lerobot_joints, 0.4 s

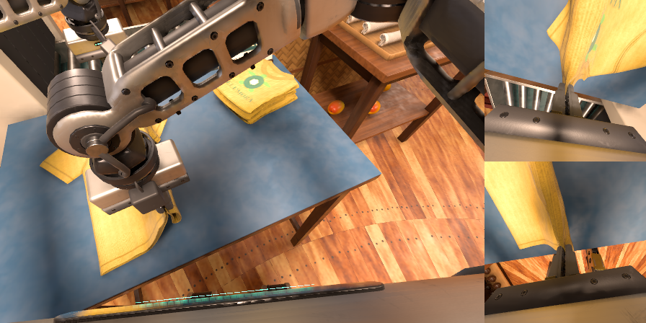R joints 102 -10 -105 102 -82 71 87, 263 114 128, 0 0 -100, 38 -93 0, 4. L joints 90 29 -99 52 -92 76 -133, 625 265 129, 16 6 -98, -38 92 0, 4. Torso joints 439. Base. Head -5 57. Camera 110 -6 479, 54 -5 -84, -9 -100 0
{"right_j1.pos": 102.1, "right_j2.pos": -10.3, "right_j3.pos": -105.1, "right_j4.pos": 102.1, "right_j5.pos": -81.6, "right_j6.pos": 70.9, "right_j7.pos": 87.2, "right_grip.pos": 3, "left_j1.pos": 89.8, "left_j2.pos": 28.6, "left_j3.pos": -98.9, "left_j4.pos": 52.4, "left_j5.pos": -91.9, "left_j6.pos": 75.7, "left_j7.pos": -132.7, "left_grip.pos": 3, "t1.pos": 439.1, "forward.pos": 0.0, "left.pos": 0.0, "turn_left.pos": 0.0, "pan.pos": -5.0, "tilt.pos": 57.1}

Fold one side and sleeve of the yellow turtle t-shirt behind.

{"right_j1.pos": 104.8, "right_j2.pos": -10.3, "right_j3.pos": -100.9, "right_j4.pos": 101.3, "right_j5.pos": -78.1, "right_j6.pos": 74.1, "right_j7.pos": 85.6, "right_grip.pos": 0, "left_j1.pos": 93.1, "left_j2.pos": 31.0, "left_j3.pos": -98.2, "left_j4.pos": 54.6, "left_j5.pos": -91.3, "left_j6.pos": 79.1, "left_j7.pos": -132.6, "left_grip.pos": 1, "t1.pos": 439.1, "forward.pos": 0.0, "left.pos": 0.0, "turn_left.pos": 0.0, "pan.pos": -5.0, "tilt.pos": 57.0}
